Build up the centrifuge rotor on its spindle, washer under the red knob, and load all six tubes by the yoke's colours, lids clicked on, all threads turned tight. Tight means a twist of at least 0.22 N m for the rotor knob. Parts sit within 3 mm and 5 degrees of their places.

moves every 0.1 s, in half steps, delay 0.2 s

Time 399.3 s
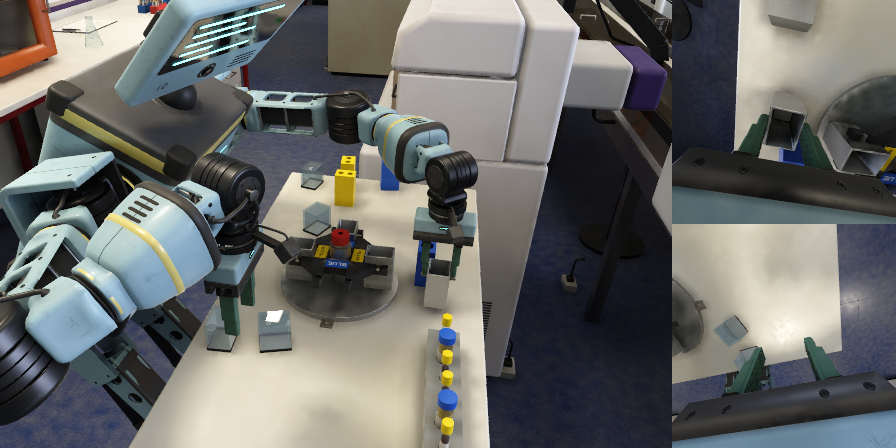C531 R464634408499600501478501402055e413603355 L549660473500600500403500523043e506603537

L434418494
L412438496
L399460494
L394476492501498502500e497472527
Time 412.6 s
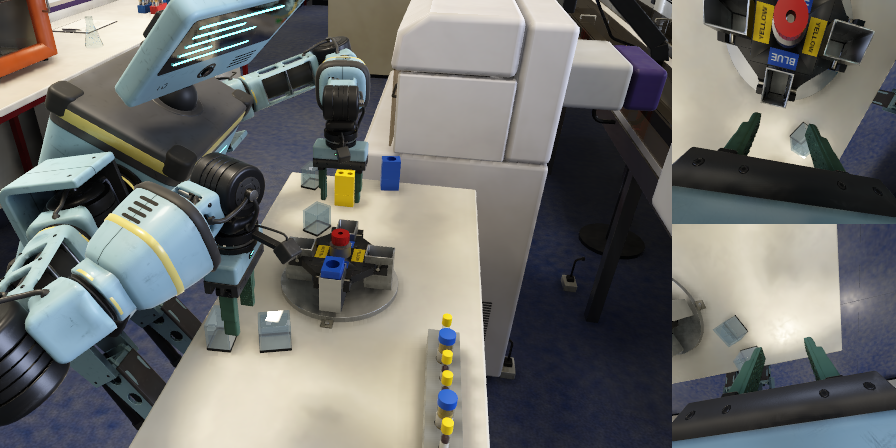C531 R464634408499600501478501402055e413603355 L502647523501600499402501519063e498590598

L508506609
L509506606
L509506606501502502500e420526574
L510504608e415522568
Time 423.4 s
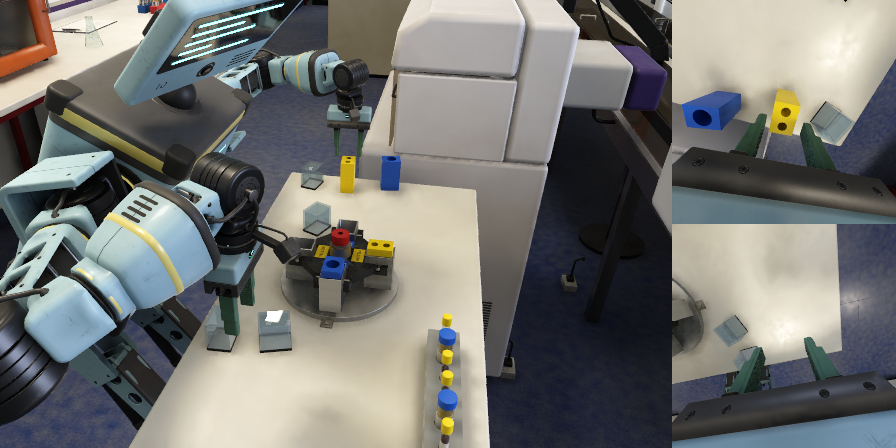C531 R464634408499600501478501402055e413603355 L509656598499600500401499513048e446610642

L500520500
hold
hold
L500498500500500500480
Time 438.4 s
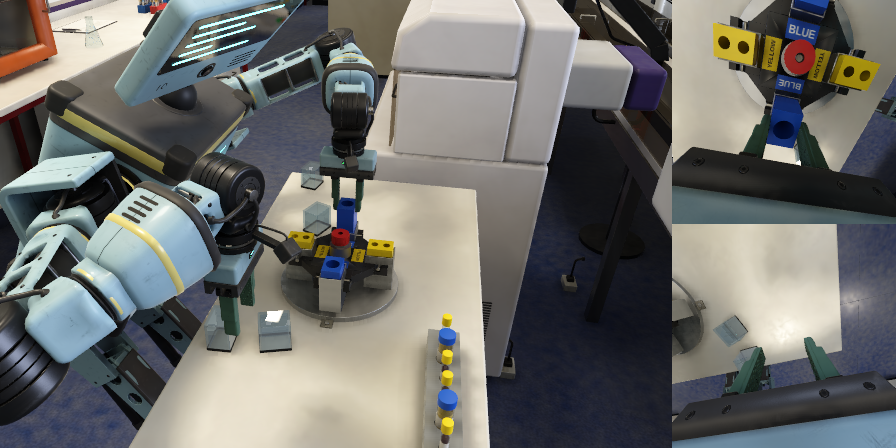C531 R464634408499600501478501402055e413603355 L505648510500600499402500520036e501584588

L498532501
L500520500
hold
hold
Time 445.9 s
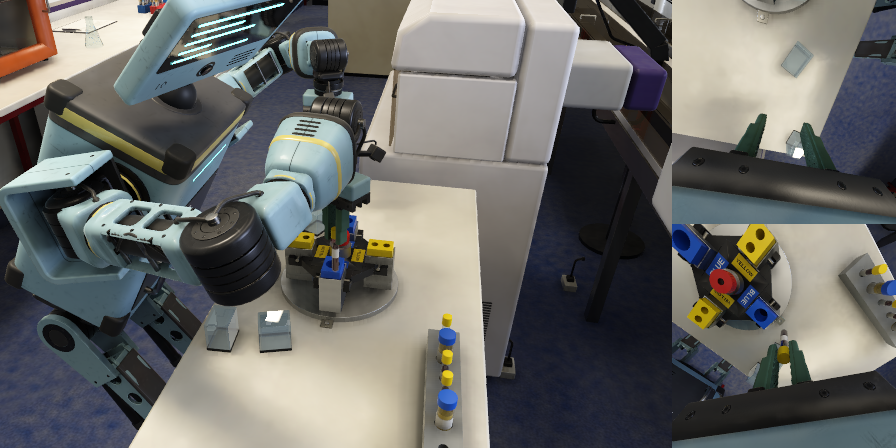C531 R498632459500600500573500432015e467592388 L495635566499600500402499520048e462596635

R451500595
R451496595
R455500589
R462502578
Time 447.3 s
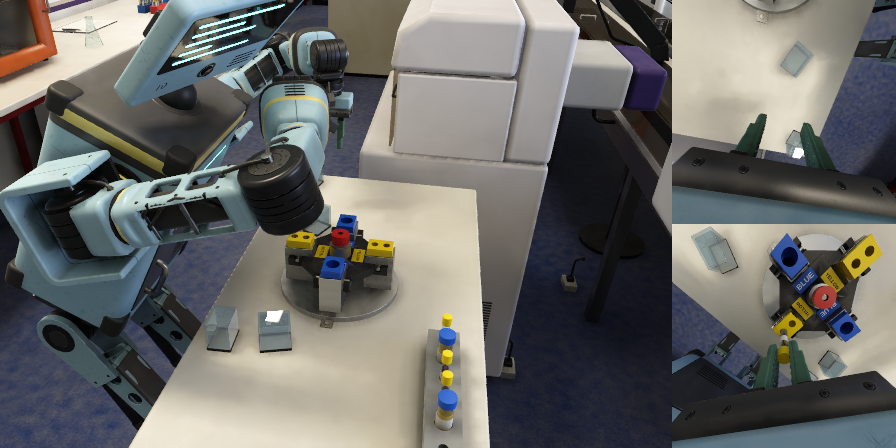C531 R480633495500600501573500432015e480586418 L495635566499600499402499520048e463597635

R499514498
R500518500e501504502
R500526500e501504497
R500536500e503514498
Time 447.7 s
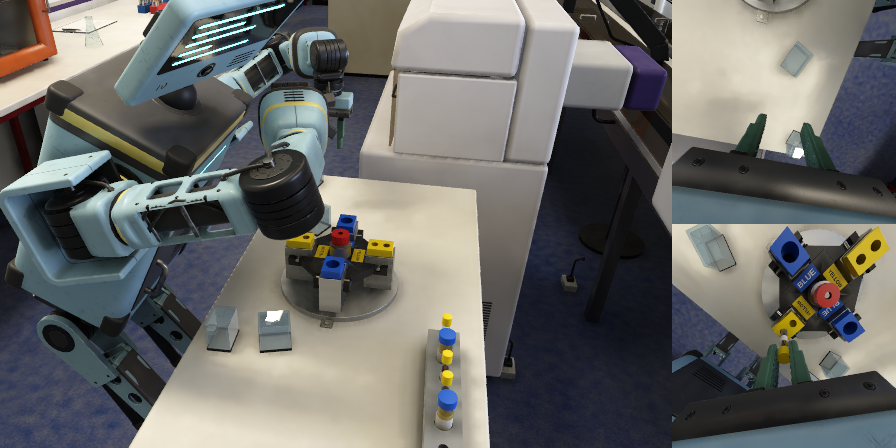C531 R479636494500600501573500432015e480588418 L495635566499600499402499520048e463597635

R500542500
R498544501
R498538501
R500526500
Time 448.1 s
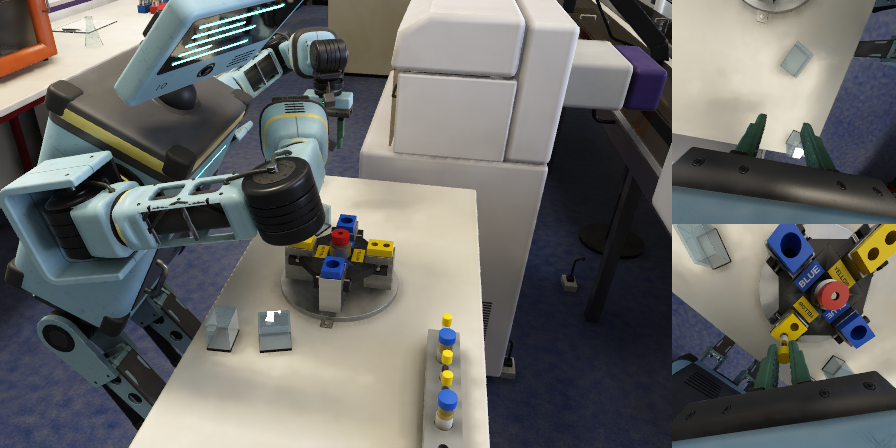C531 R479644494500600501573500432015e481591417 L495635566499600499402499520048e463597635

R500514500
R500506500
hold
hold
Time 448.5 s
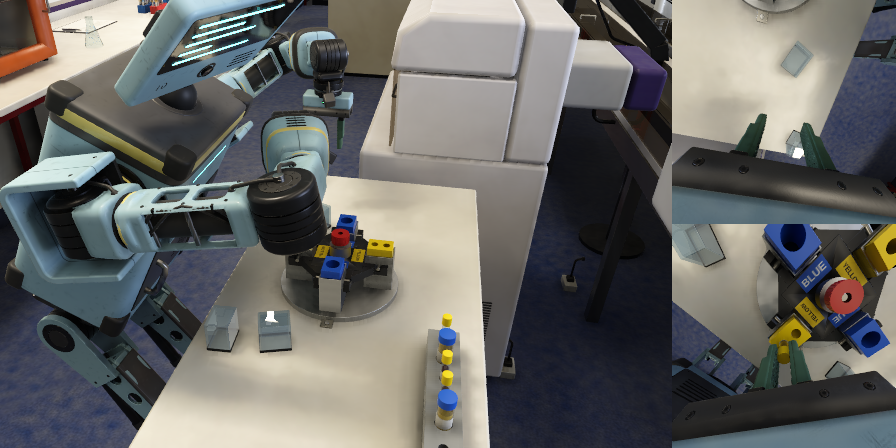C531 R479650494500600501573500432015e482594417 L495635566499600499402499520048e463597635

R500500500500500500510
hold
hold
hold
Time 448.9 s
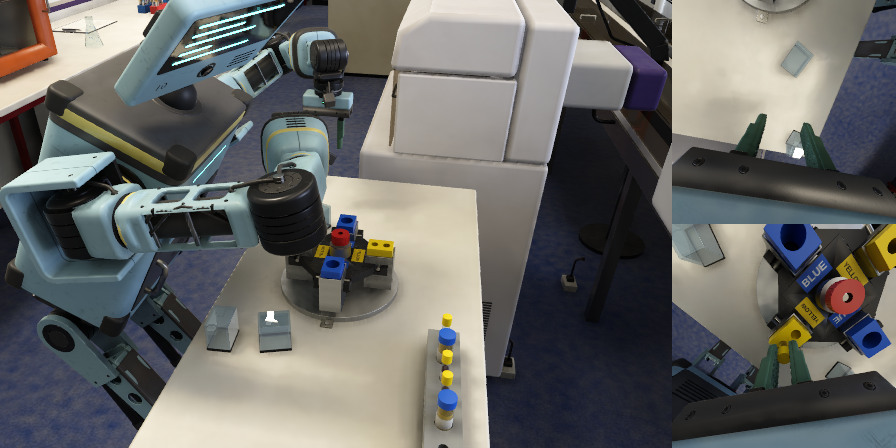C531 R479650494500600501573500432015e482595417 L495635566499600499402499520048e463597635

hold
hold
hold
hold
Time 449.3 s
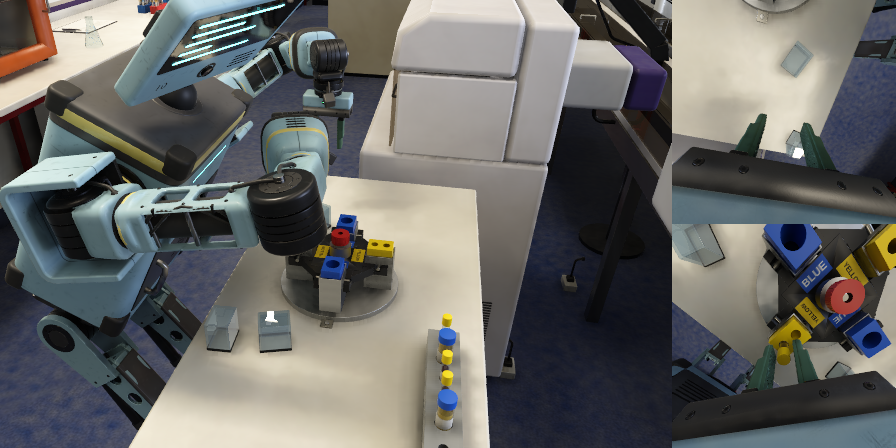C531 R479650494500600501573500432025e482595417 L495635566499600499402499520048e463597635

hold
hold
hold
hold
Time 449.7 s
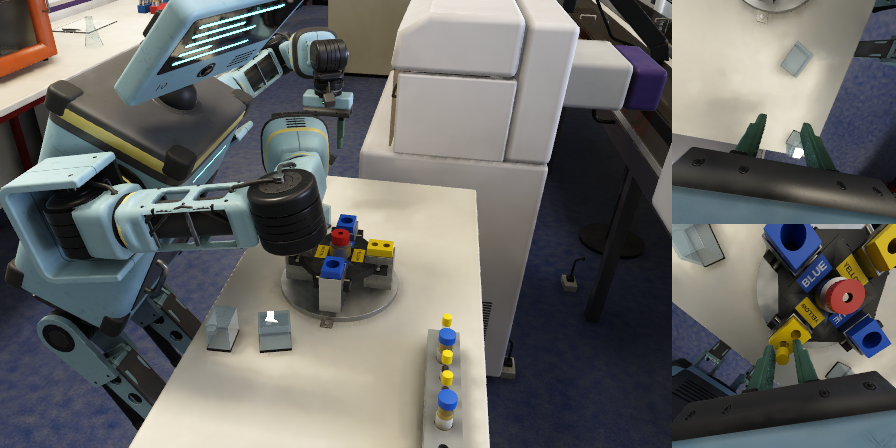C531 R479650494500600501573500432025e482595417 L495635566499600499402499520048e463597635

hold
hold
hold
R500480500
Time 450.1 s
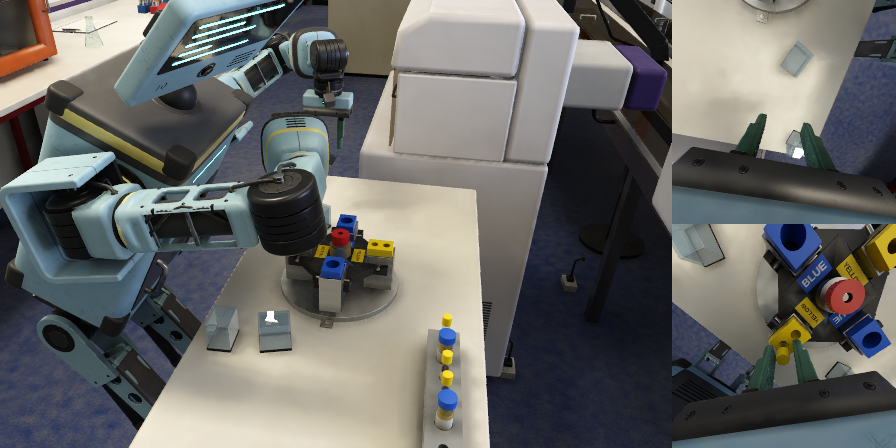C531 R479650494500600501573500432025e482595417 L495635566499600499402499520048e463597635

R501456497
R504430495
R510420485
R527448454
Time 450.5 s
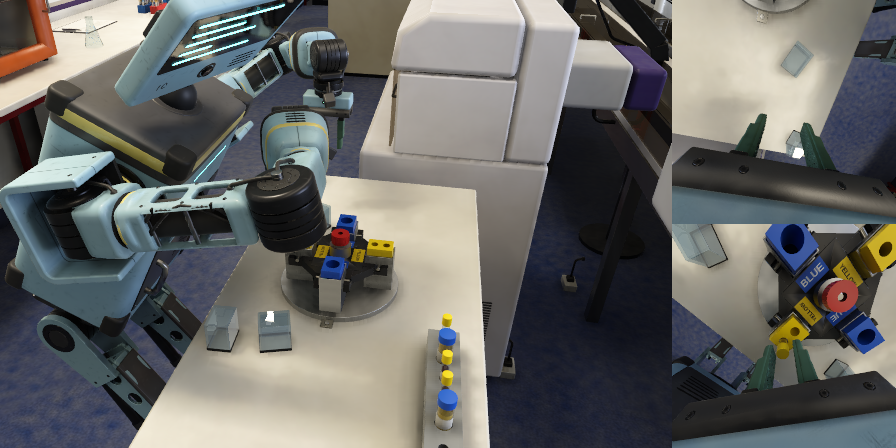C531 R479646494500600501573500432025e481592417 L495635566499600499402499520048e463597635

R547488422e477504428
R558510404
R558512401498500501513
R556512405
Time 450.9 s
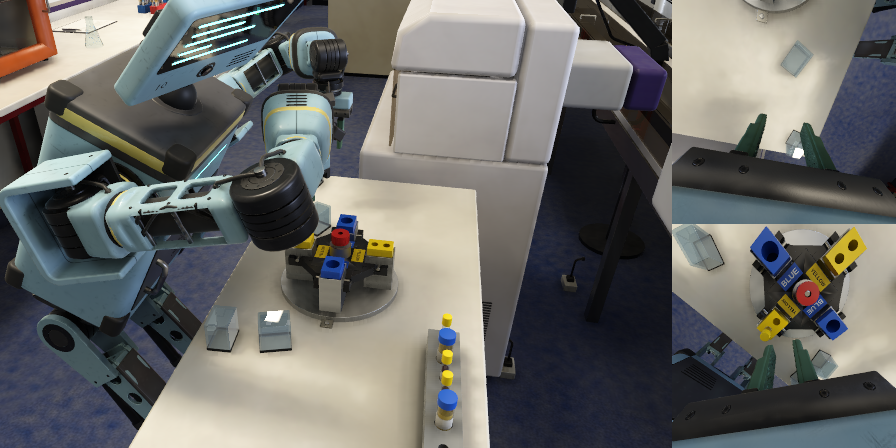C531 R485635485500600501573500432025e477589409 L495635566499600499402499520048e462597635

R556512405
R558512404
R557512402
R556512405e466510453
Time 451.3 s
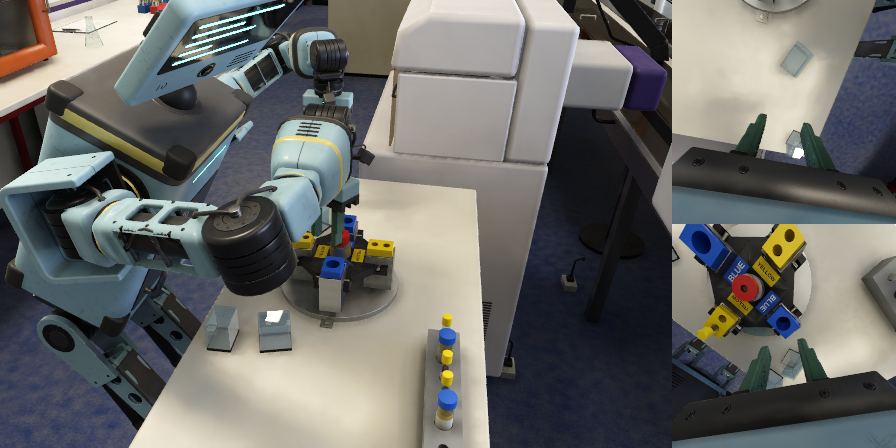C531 R497638464500600501573501432038e471594393 L495635566499600499402499520048e462597635

R556512405
R558510404
R557512402500502500500
R558512404
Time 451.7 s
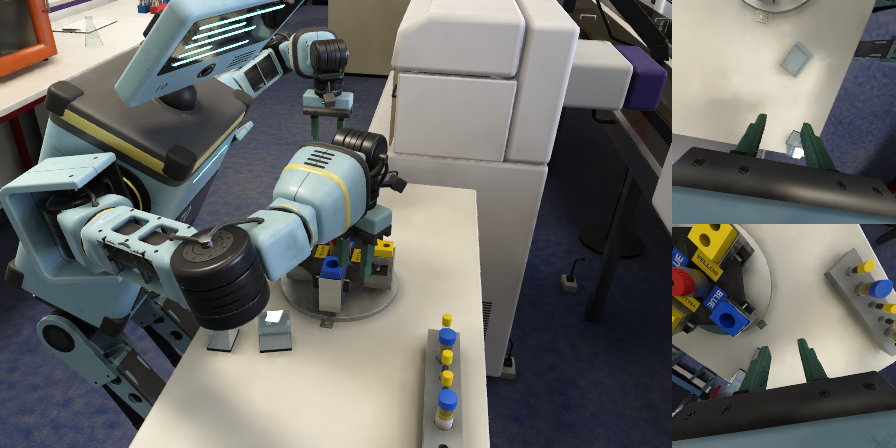C531 R509640443500600501573501432038e464597382 L495635566499600499402499520048e463597635

R558512404
R556510405
R556510405e495502496
R558512404e505498504
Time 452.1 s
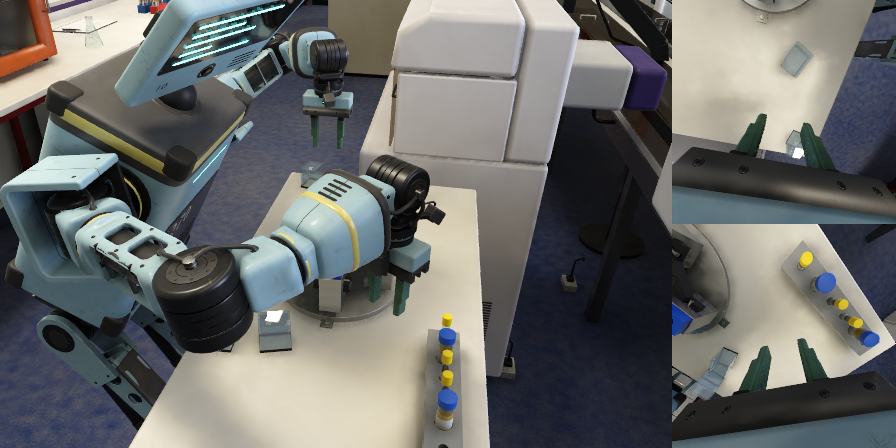C531 R521643422499600501573501432038e460601378 L495635566499600499402499520048e463597635

R558512404
R553514412
R546518424
R530524452
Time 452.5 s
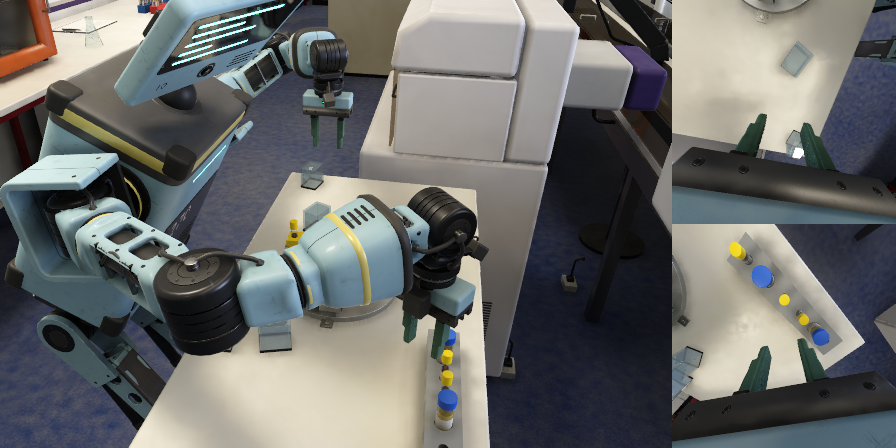C531 R532645401499600501573502431038e460602378 L495635566499600499402499520048e463597635

R516526479
R505516497
hold
R501500502
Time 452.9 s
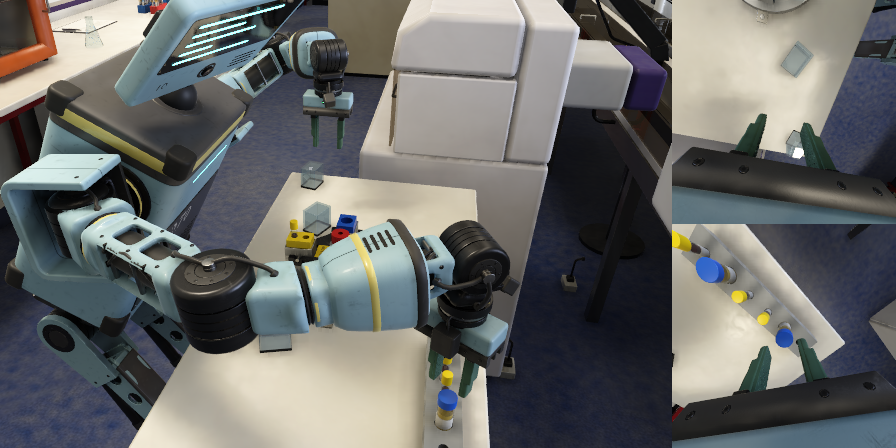C531 R539650390499600501573501432038e463604381 L495635566499600499402499520048e463597635

hold
hold
hold
R500514500
R501528502497500499500
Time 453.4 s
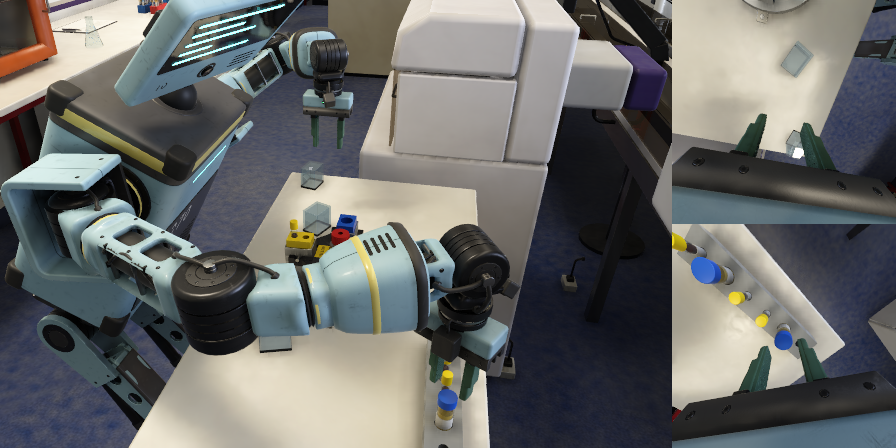C531 R539651390500600501573501432038e464604381 L495635566499600499402499520048e463597635

R500538500
R498538501
R498534501
R501526502
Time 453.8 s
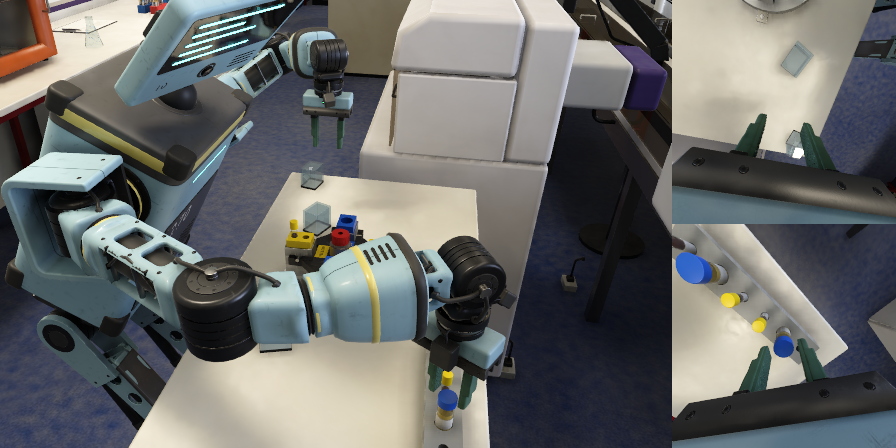C531 R539657390500600500573500431038e463607381 L495635566499600499402499520048e463597635

R500516500
hold
hold
R500498500500500500485
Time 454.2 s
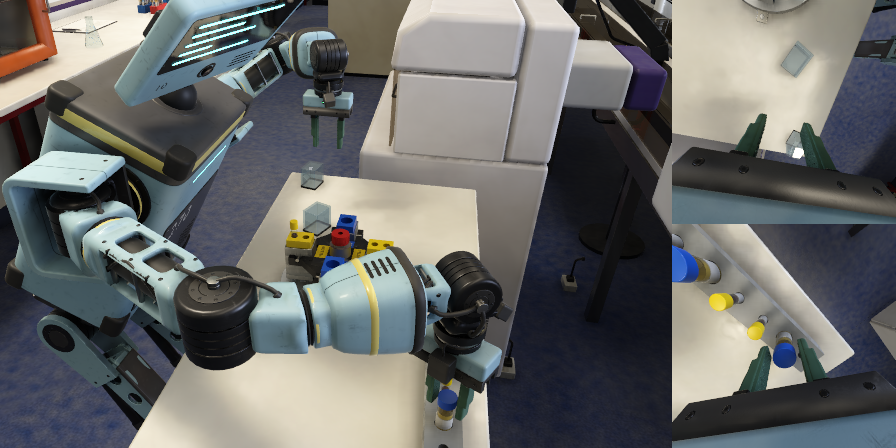C531 R539662390500600500573500431038e463610380 L495635566499600499402499520048e463597635

hold
hold
hold
hold
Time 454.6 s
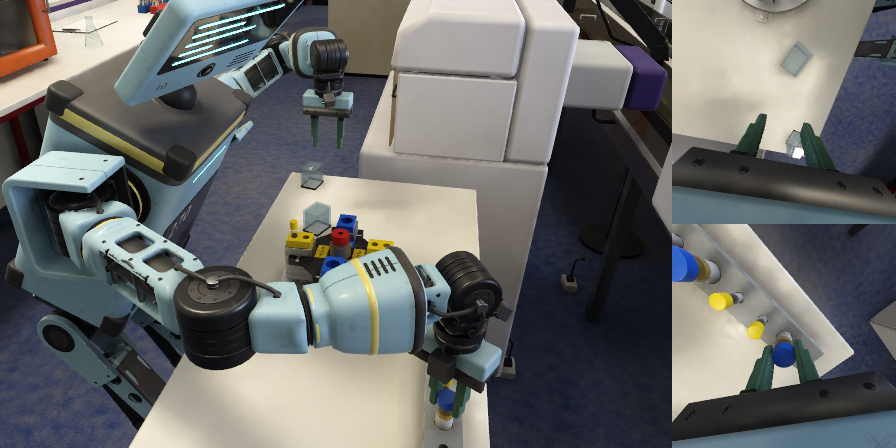C531 R539661390500600500573500431027e463610380 L495635566499600499402499520048e463597635

R500500500500500500494
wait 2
R500480500e500484500
R500456500e501472502
R500424500
R499406503
R490404519
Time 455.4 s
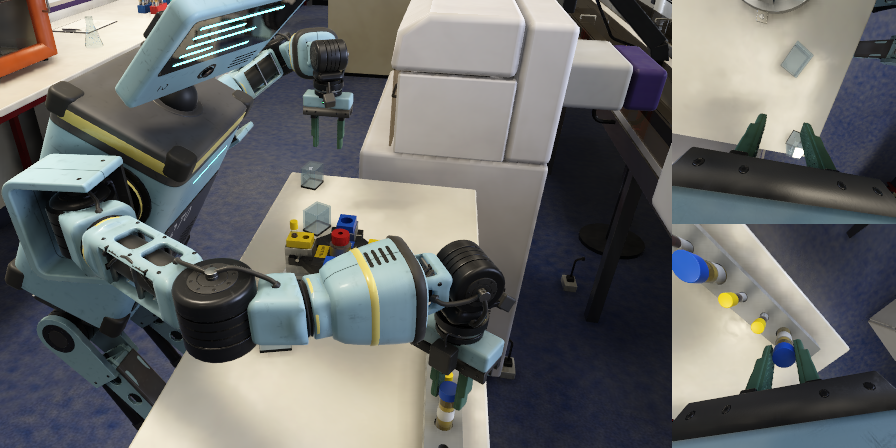C531 R539655390500600500573500431027e463607380 L495635566499600499402499520048e463597635

R478416543
R464444569e486472492
R452474588e486484487
R447490596e490494490
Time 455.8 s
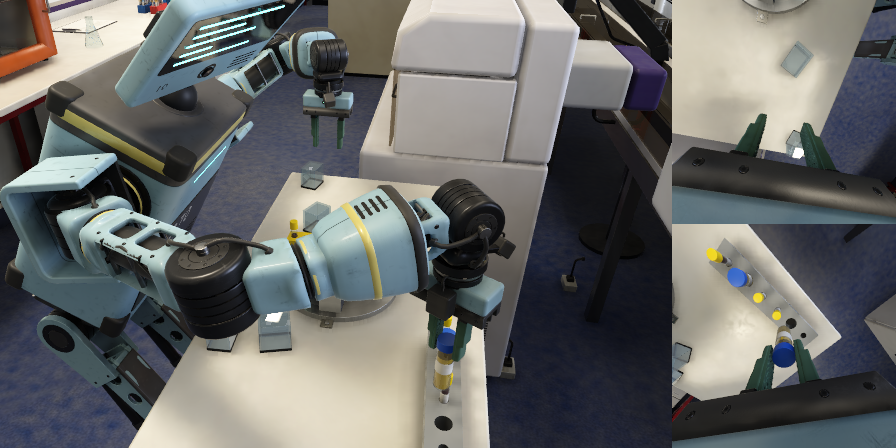C531 R536636397500600500573500432027e463599381 L495635566499600499402499520048e463597635

R446494598e496496498
R448492602e502494503
R448492602e509494511
R445494601e511492515
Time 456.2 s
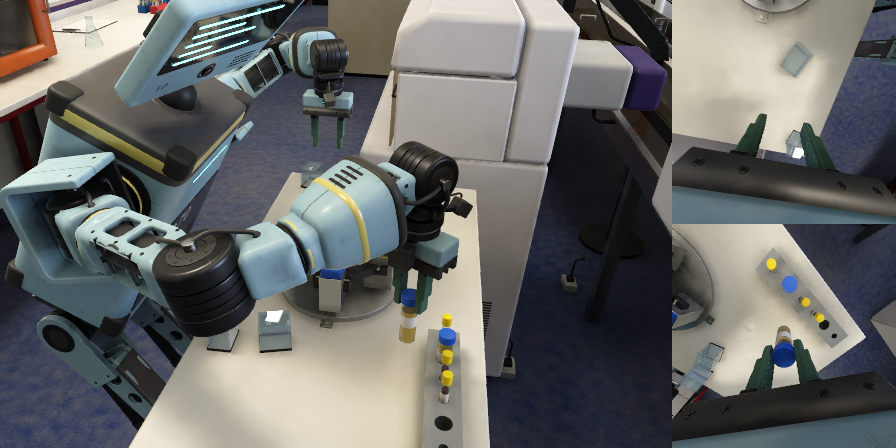C531 R525633417500600499573499432027e461596379 L495635566499600499402499520048e463597635

R445494601e517492520
R449492599e522486529
R449490599
R447492600
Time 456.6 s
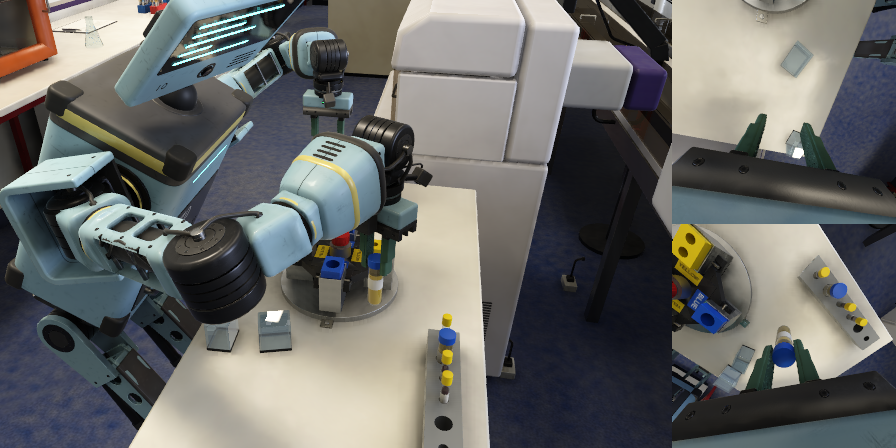C531 R514632439500600499573499432027e463594383 L495635566499600499402499520048e463597635

R448492597503500501500
R451496591
R457504581501500502500
R472516551e516492532
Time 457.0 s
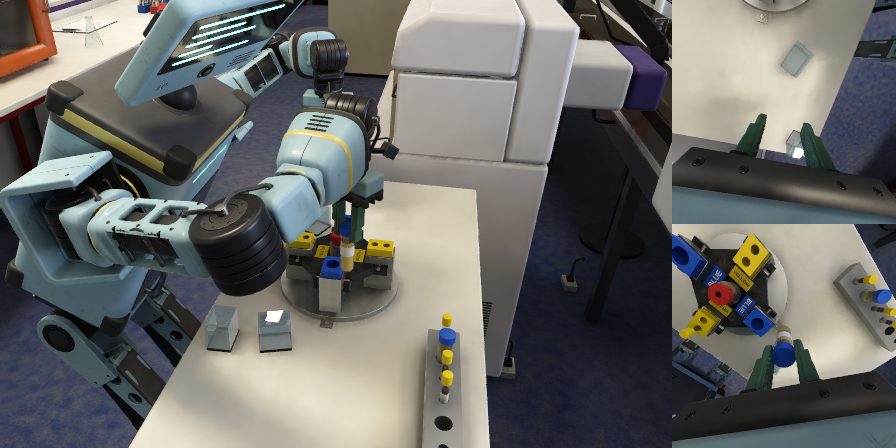C531 R503630460500600500573500431027e469591391 L495635566499600499402499520048e463597635

R488522523e506500510
R498516504
R500506500
hold
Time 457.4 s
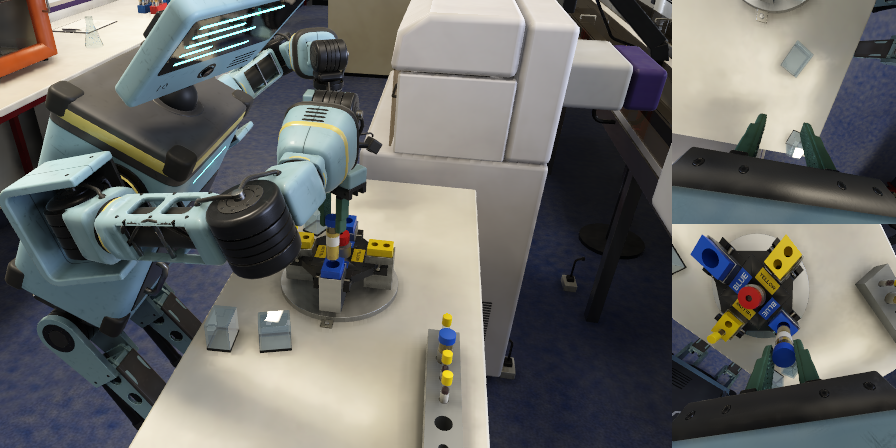C531 R498633469499600500573500431027e473590398 L495635566499600499402499520048e463597635

hold
hold
hold
R501508502
R502516503502500499500
